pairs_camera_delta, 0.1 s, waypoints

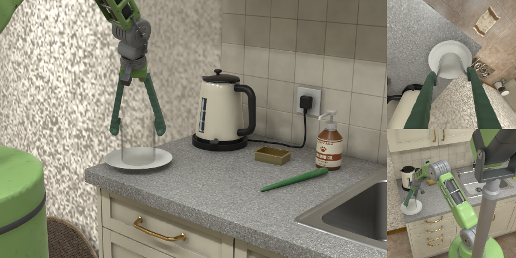R -160 -2 1765, 0 79 61, -100 -1 1, 108. Camera 593, 1 -96 -27

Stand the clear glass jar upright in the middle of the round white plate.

position x=+0 y=+5 z=+1 rotation rx=+0.0 ry=+0.4 rz=+0.0 grip=-9
